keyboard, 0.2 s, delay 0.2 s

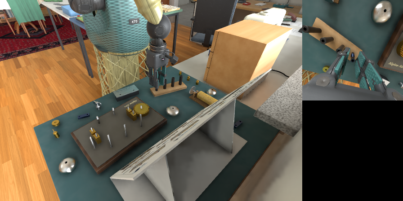R 24 407 602, -1 100 0, -74 0 -67, 26. Base. Camera 470, 0 65 76, 100 1 0

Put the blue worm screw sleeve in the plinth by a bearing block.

> x26
